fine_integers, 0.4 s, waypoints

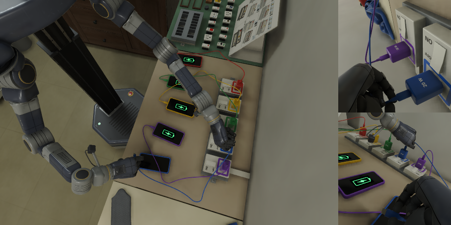R 506 -150 91, -7 42 -91, 67 69 26, 1, tips 18 34 106, 19 56 108, 6 45 62, -10 43 56, -22 42 51. L 786 179 112, 81 42 -42, -42 90 8, 0, tips 11 -41 103, 19 -53 105, 6 -44 67, -10 -40 60, -21 -40 54. Base. Camera 708 -116 920, -26 25 -93, 75 66 -4
50577,-15048,9120,-10181,-26798,-5459,104,1838,3441,10602,1862,5609,10771,631,4481,6247,-995,4333,5572,-2169,4153,5104,78641,17908,11240,-3875,19809,3649,0,1123,-4150,10286,1932,-5296,10538,629,-4354,6661,-1014,-4014,6033,-2139,-3950,5445,0,0,0

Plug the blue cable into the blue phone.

50568,-15068,9110,-10183,-26796,-5467,0,1975,4448,10125,2158,4517,10008,630,4484,6240,-1007,4362,5544,-2106,4066,5104,78569,17677,11472,-3870,19805,3628,2290,1667,-2151,10594,1648,-7379,10800,603,-4423,7596,-1015,-4027,6646,-2088,-3935,5838,0,0,0
